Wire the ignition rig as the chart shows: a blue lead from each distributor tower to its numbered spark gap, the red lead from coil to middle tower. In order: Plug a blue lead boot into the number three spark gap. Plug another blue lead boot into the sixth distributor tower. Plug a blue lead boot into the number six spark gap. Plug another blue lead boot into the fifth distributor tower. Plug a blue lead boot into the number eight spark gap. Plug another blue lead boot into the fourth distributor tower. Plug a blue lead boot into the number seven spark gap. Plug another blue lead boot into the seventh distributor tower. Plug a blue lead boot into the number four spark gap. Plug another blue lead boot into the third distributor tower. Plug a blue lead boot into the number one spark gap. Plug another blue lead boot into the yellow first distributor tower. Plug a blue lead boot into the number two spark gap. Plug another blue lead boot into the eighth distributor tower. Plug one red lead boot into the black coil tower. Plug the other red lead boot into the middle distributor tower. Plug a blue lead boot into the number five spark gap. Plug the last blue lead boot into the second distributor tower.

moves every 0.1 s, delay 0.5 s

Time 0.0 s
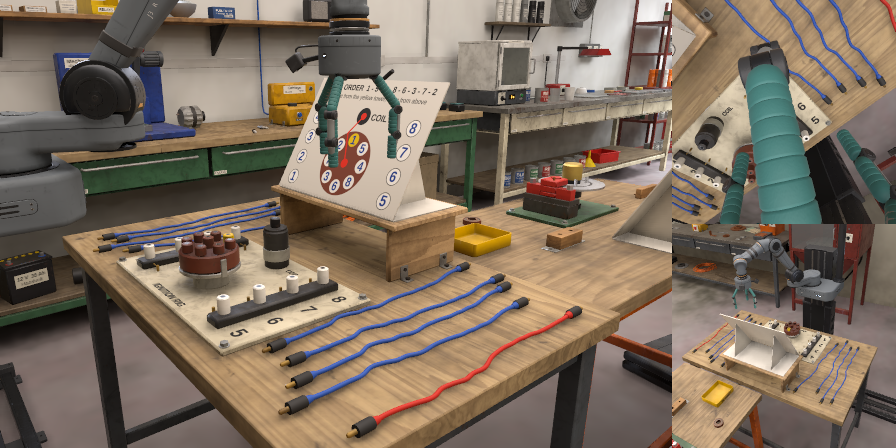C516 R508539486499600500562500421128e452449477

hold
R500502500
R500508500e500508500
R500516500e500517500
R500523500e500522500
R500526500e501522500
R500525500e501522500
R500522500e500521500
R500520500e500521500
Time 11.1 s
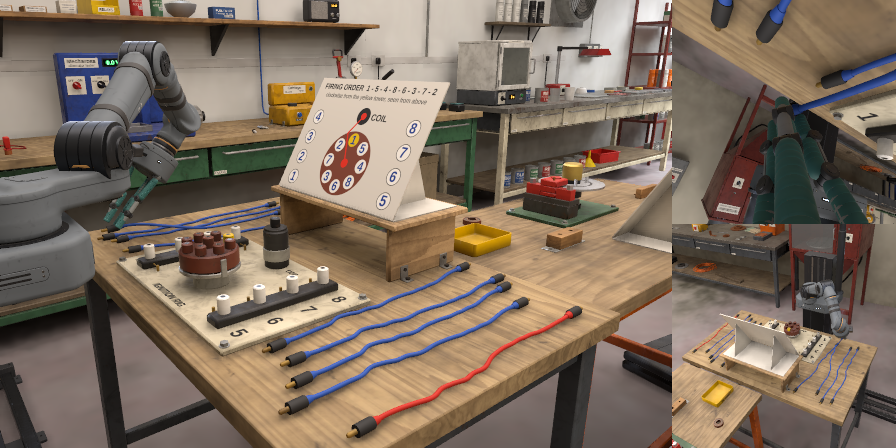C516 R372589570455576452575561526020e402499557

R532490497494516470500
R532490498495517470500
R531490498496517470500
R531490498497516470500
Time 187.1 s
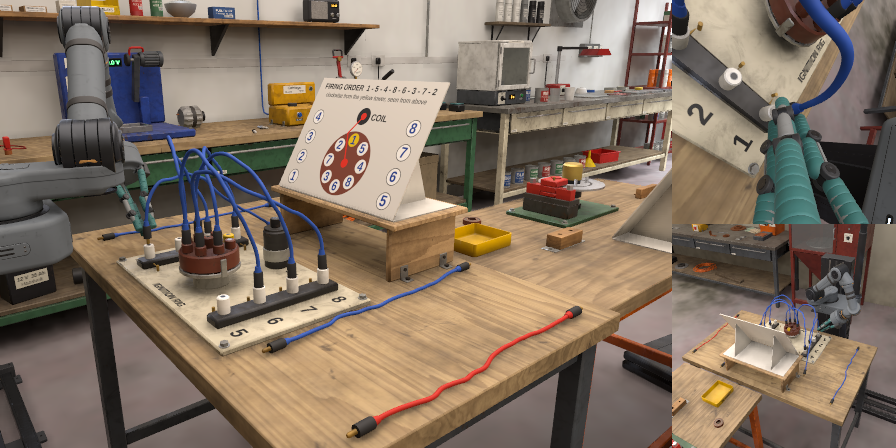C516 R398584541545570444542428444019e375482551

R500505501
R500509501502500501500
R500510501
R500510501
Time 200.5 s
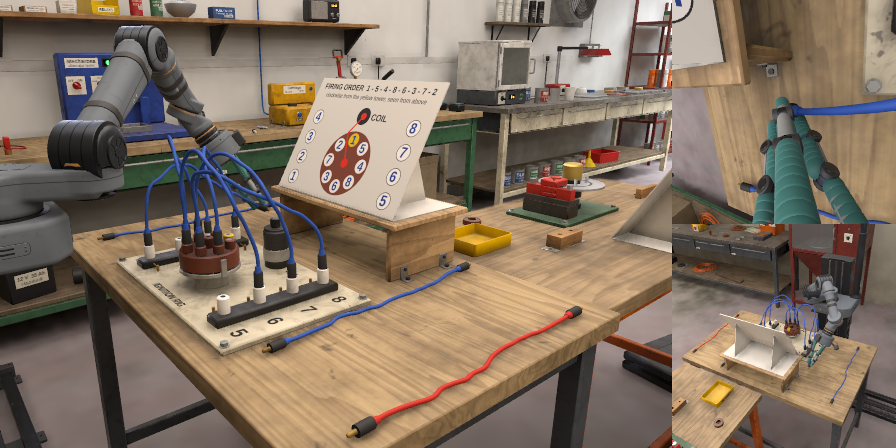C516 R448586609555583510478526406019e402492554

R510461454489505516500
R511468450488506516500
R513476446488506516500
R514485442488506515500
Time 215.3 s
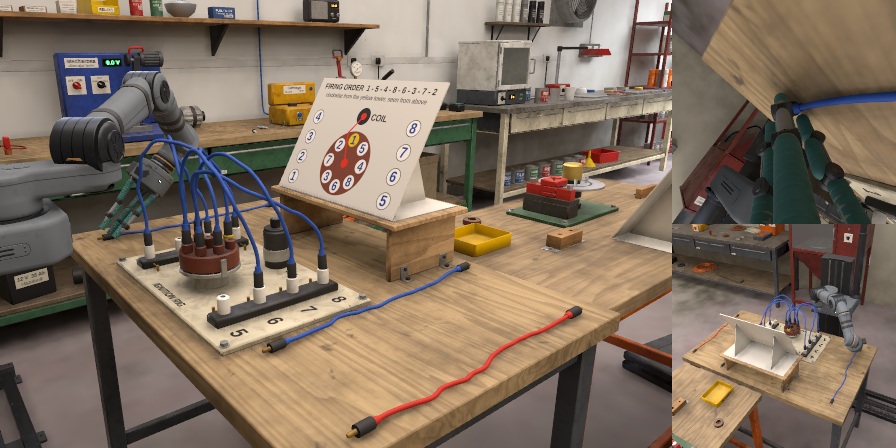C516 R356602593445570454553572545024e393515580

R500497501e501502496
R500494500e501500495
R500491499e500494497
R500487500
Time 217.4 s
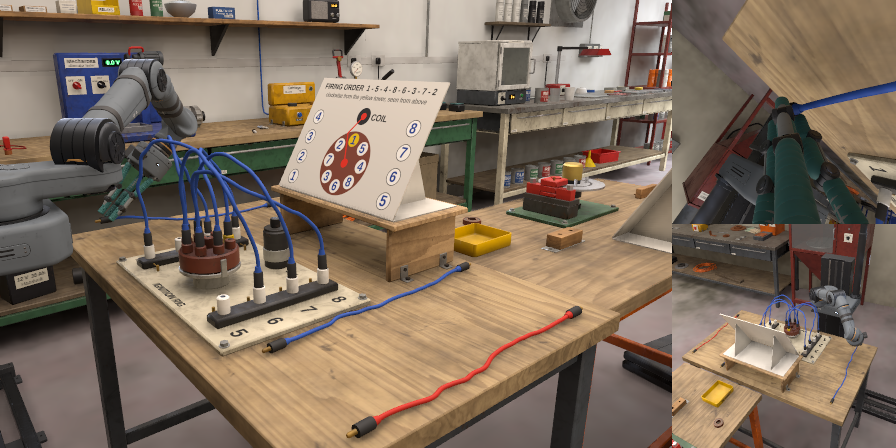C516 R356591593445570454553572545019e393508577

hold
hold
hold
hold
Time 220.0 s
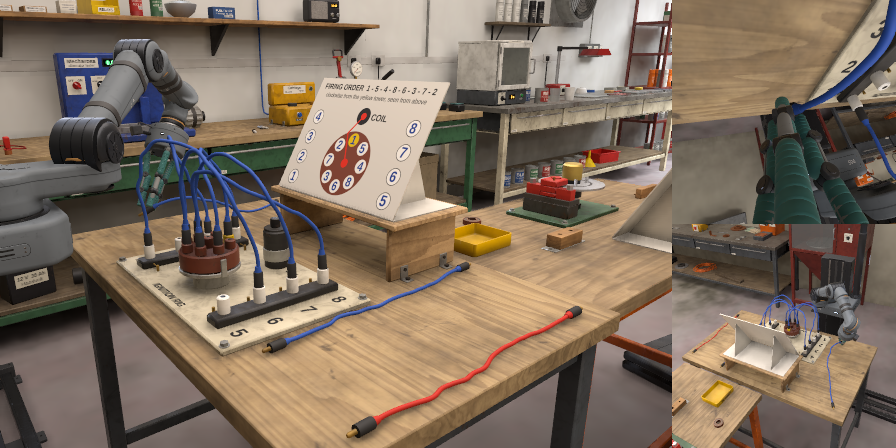C516 R386583587483583447599515492019e393498573

R518488466500516470500e493489477
R517489466501516471500
R517492465503515472500
R517497466503513474500
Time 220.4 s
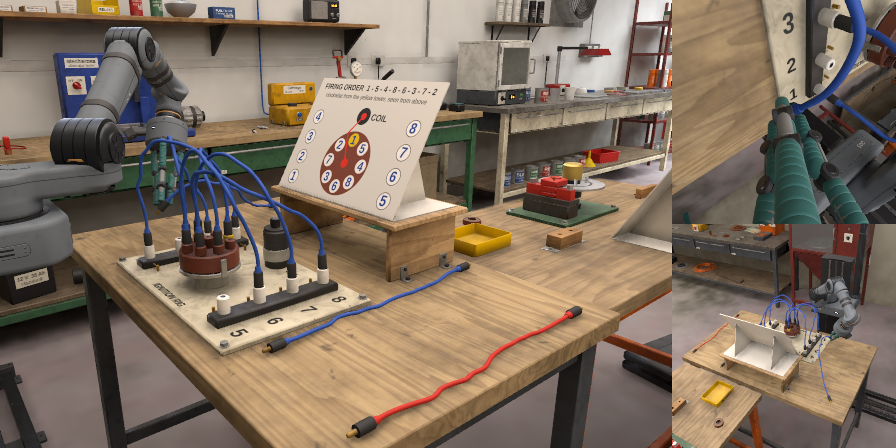C516 R398578578506582443590471468019e391492568

R514508471502508482500
R511519480501504492500
R506520489
R502514496
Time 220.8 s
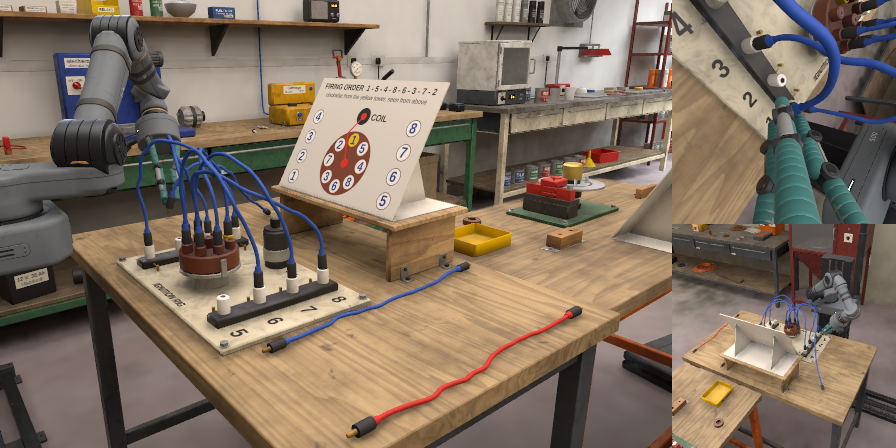C516 R406573563528576441559438448019e389486558

R500507500501500500500
hold
R500500500
hold
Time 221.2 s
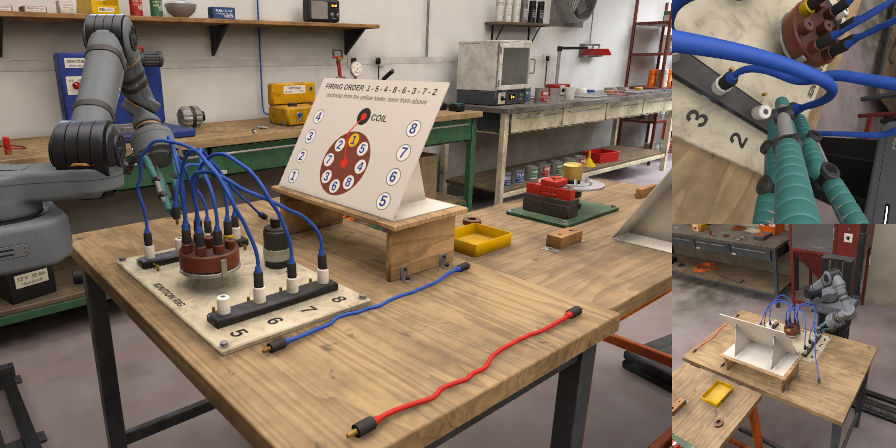C516 R411578552538570440537429441019e388486552

hold
R500501500
R501503501
R501506501
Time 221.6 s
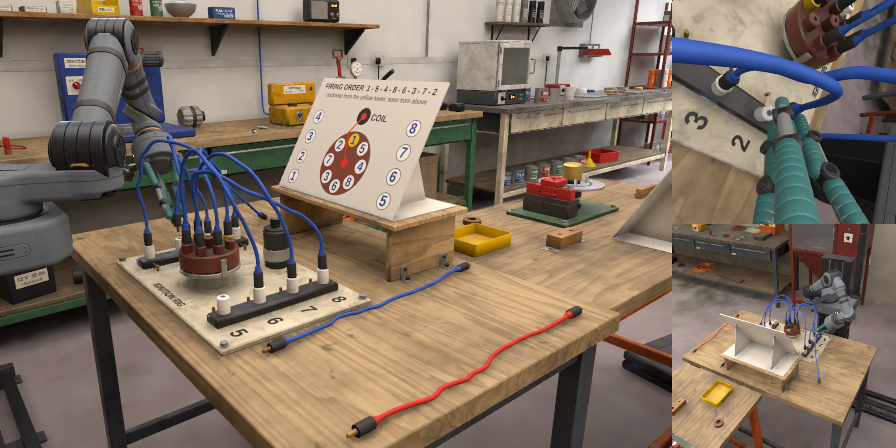C516 R412580552538571440537429440019e388488553

R500507501
R500506500
R500506500
R500506500
R500506500
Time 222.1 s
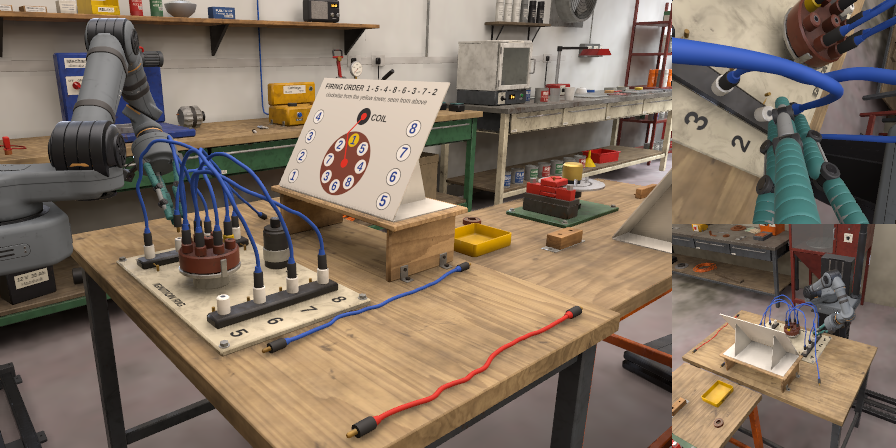C516 R412581552538571440537429440019e388488553

hold
hold
hold
hold
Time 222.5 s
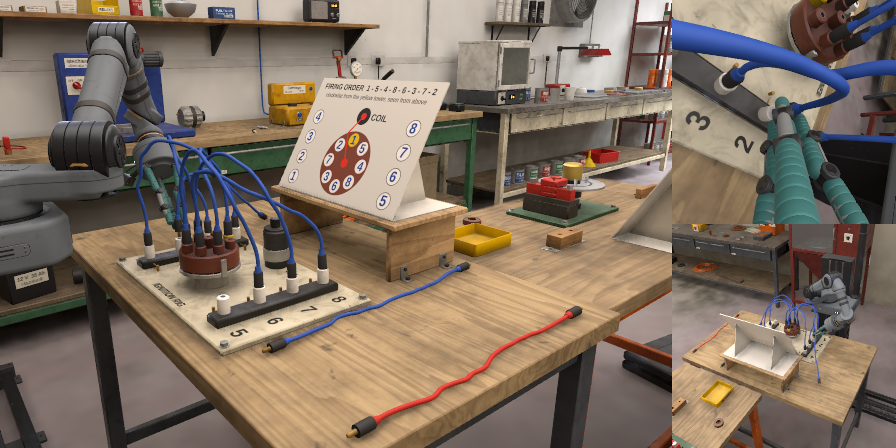C516 R412584552538570440537429440019e388490554

R501505500
R501509500
R501511500
R501511500
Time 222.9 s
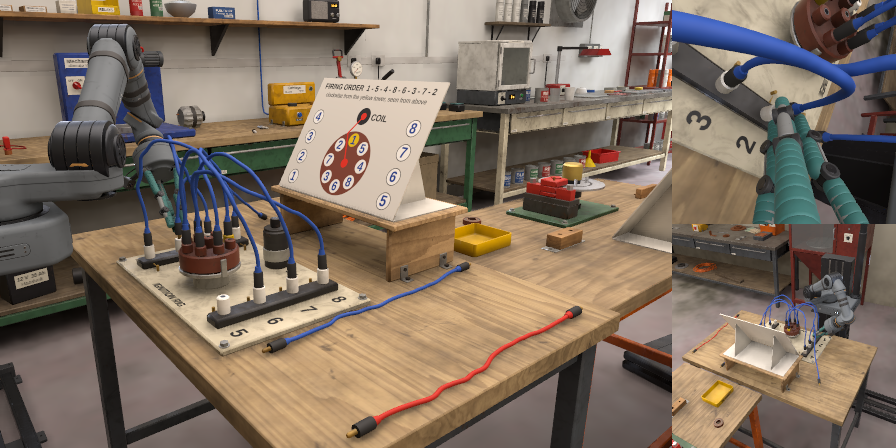C516 R412585552538570440537429440019e388491555

R501510500
R501509500
hold
R501509499
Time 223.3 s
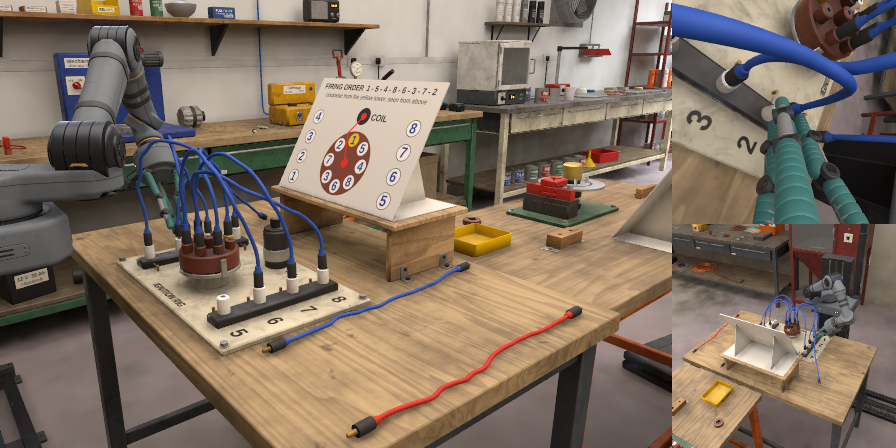C516 R412587552538570440537429440019e388492555

hold
hold
hold
hold
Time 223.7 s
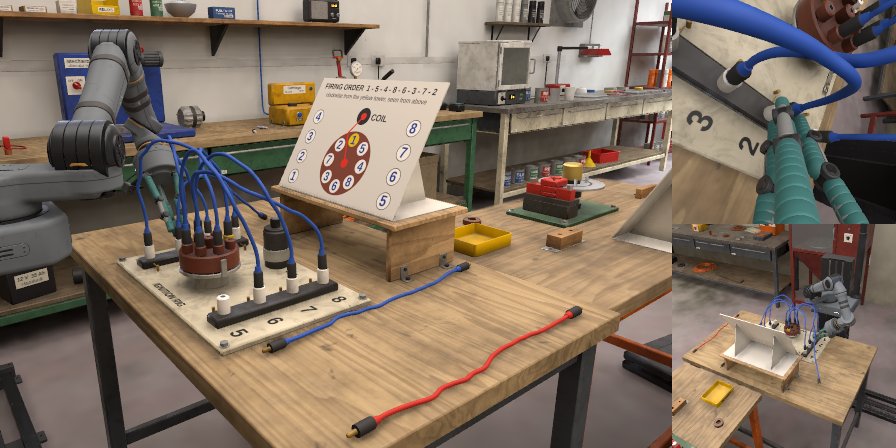C516 R412588552539569439536428441020e388494557

hold
hold
hold
hold
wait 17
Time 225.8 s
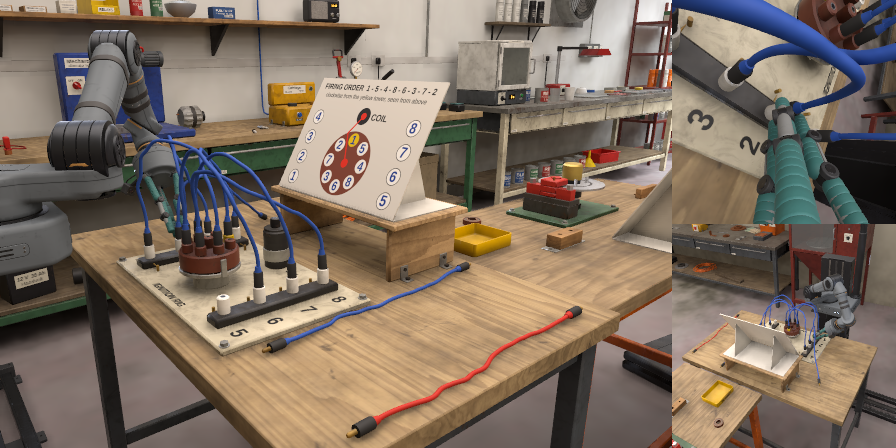C516 R412588552539569439536428441018e387494557

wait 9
R502508498502500503500
R503508498503500503500
R503506498
R503505498502500502510
R503505498501500502508
hold
hold
hold
hold
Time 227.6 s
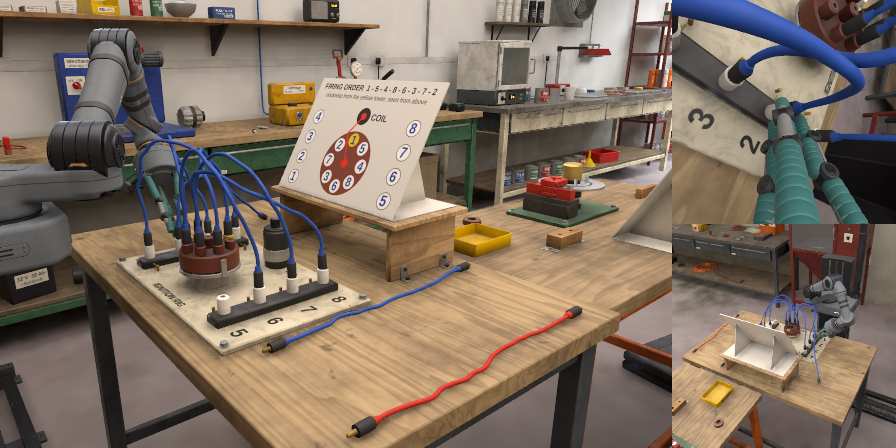C516 R412588552538571440537429440018e388493556

hold
R500500500
R499498501
R497494504
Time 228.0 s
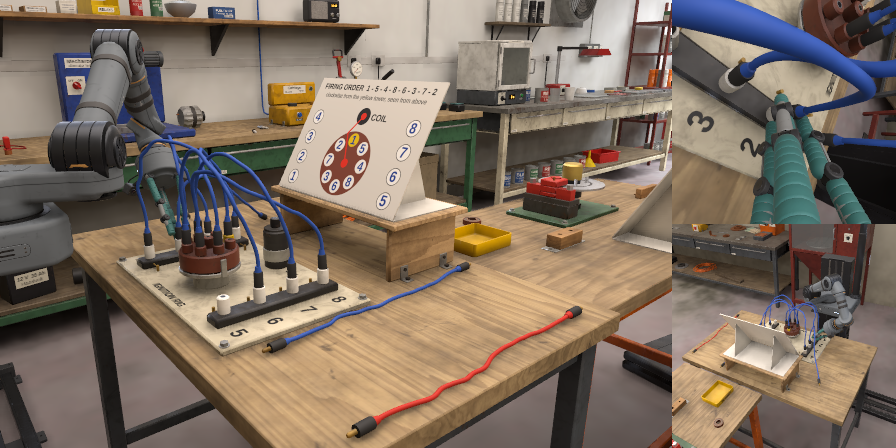C516 R413590551537572441538430440026e389493555

R494489510500500500507
R490481516
R487474523501501500500
R487473535505501499500
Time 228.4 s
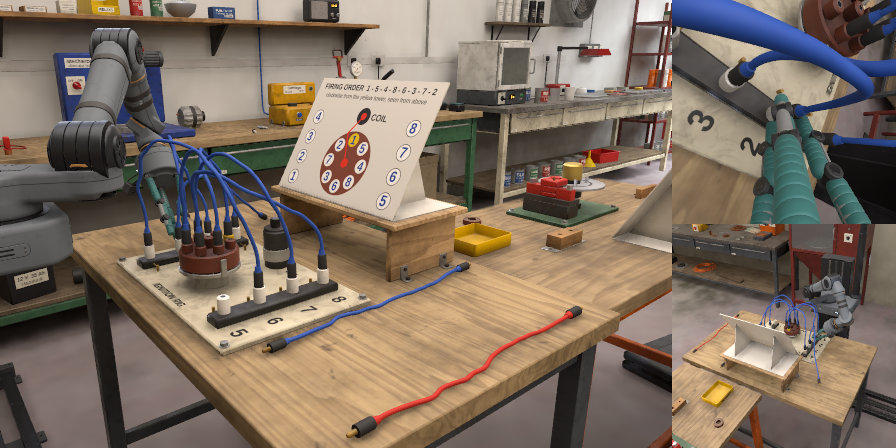C516 R412589552537572441539430440026e389493555

R489476546510502497500
R495486554518503495500
R503496558524504494500
R512502559528506495500e506503492
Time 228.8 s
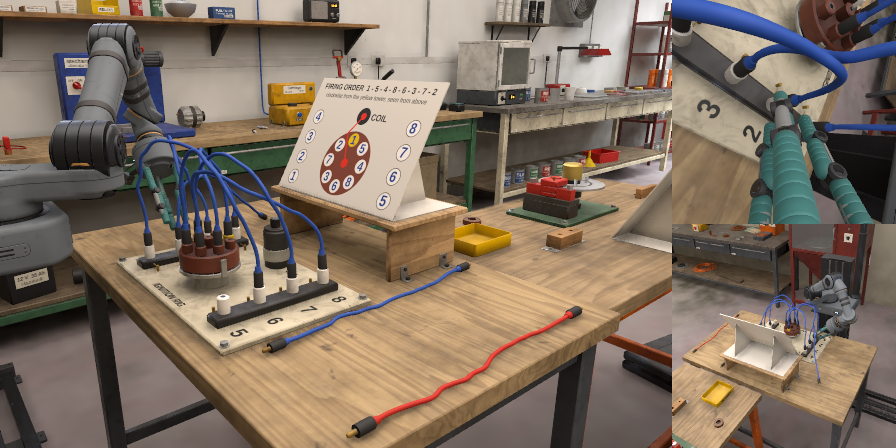C516 R409583557536572441539431439033e387490556

R519504558531506496500
R529505552532506496500
R536504548532507497500
R543504543532507499500
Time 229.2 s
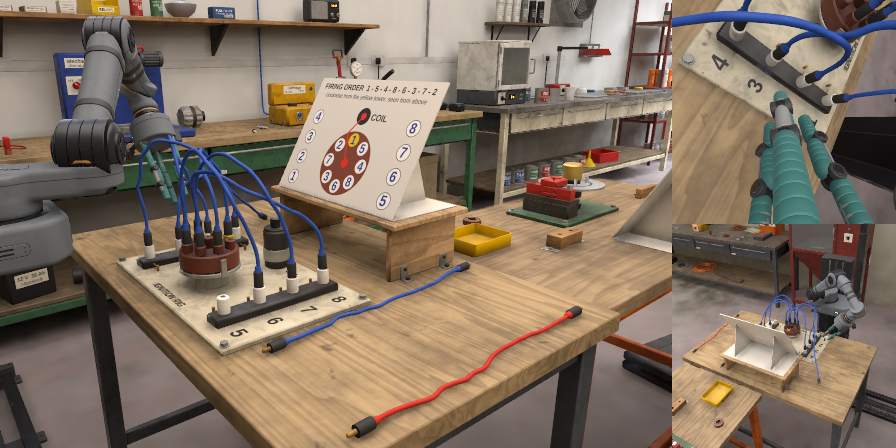C516 R405574578538581456533443425033e384487558

R547504537532506500500
R543502528528505501500
R536501522523503501500
R527501516516502501500
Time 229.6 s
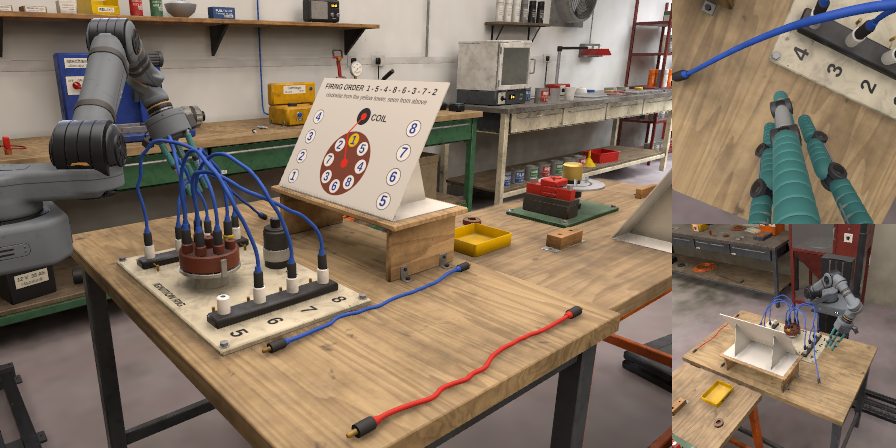C516 R415576601541591490522480405033e388488554

R519501511511502501500
R509501505507501501500
R503501501503500500500
hold
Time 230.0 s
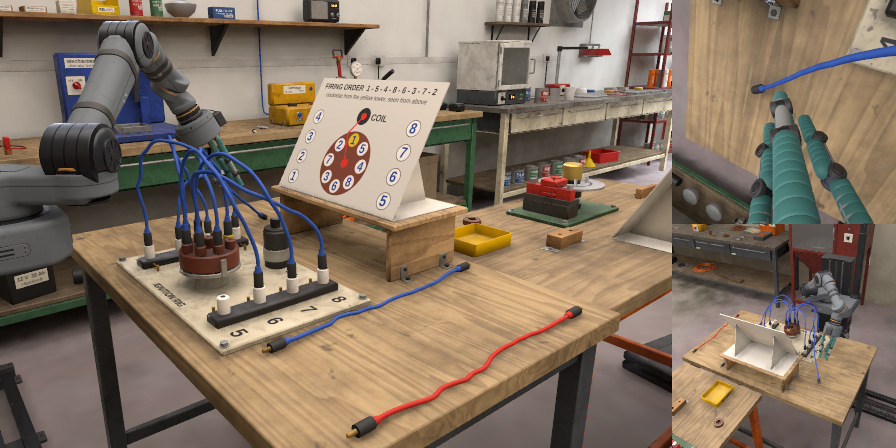C516 R434577616541588524513521403033e398490544

hold
R501507504
R502513508
R503520513499501500500
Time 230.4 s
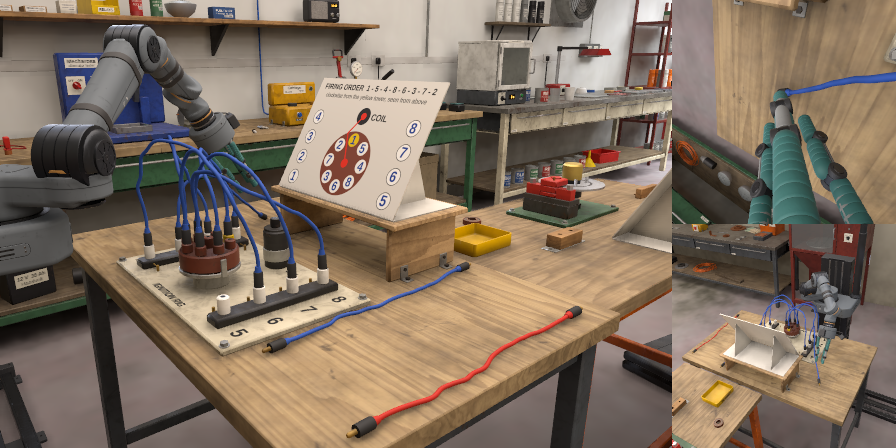C516 R440578620541584535510534407033e402492540

R503524515498501499500
R503525516499501499500
R504524515500501499500
R506522512
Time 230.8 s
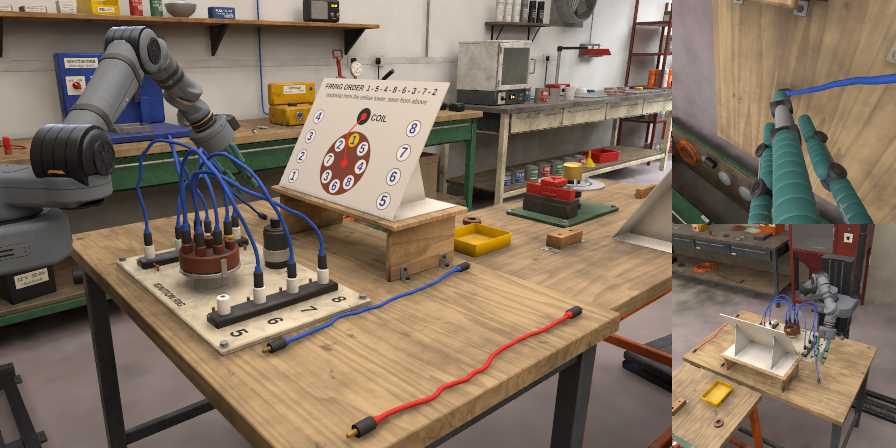C516 R440580621541584535511534407033e402493541

R507521510500500500500
R507518508
R506513506
R505508504500500499500
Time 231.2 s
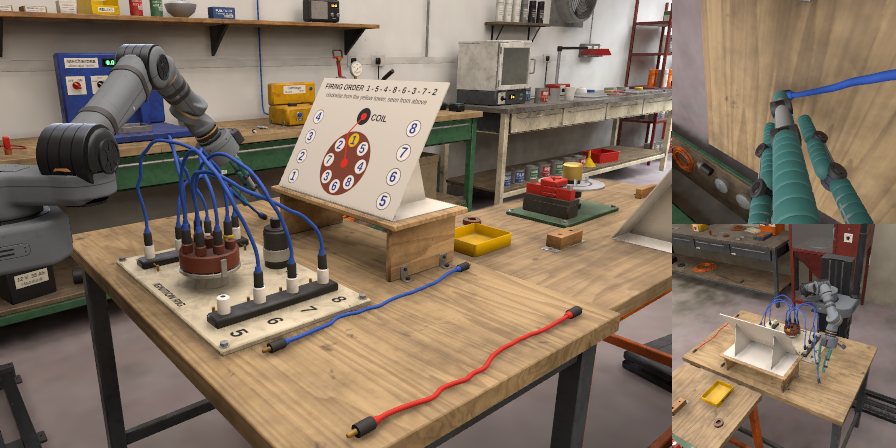C516 R442590628542585533509532406033e403501549

R503505502500500499467
R501503501
R501501501
hold
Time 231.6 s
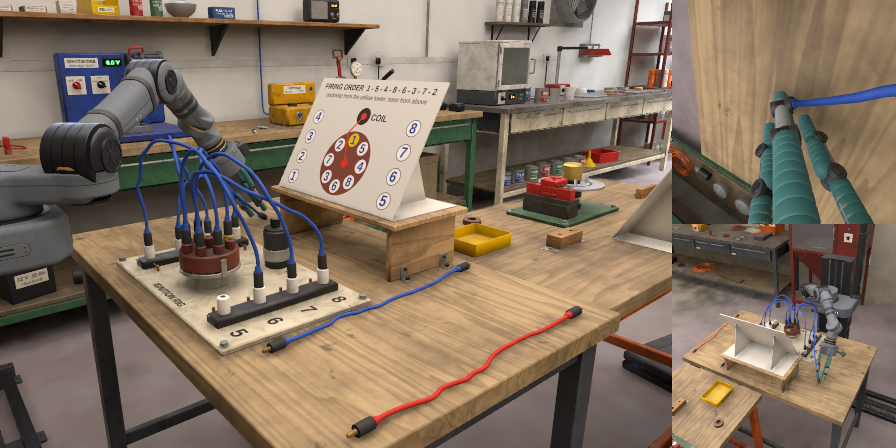C516 R445599632542585532509531405033e405508555

hold
R500501500
hold
R500500500
